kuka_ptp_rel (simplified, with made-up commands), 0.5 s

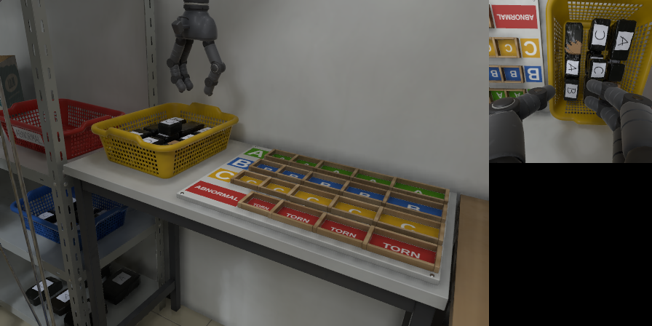R joints 99 28 -124 120 -61 -7 83, 599 -112 193, 0 -1 -100, -7 100 -1, 50, tips 0 -37 176, 15 36 178, -15 36 178. Torso joints 885. Base. Camera -123 -772 398, 76 52 -39, 59 -81 5

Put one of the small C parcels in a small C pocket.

PTP_REL {A1 -5.12, A2 -7.07, A3 -0.25, A4 -2.53, A5 1.38, A6 -4.10, A7 2.31}
GRIP(50.3)
SET_torso({t1 6.1})
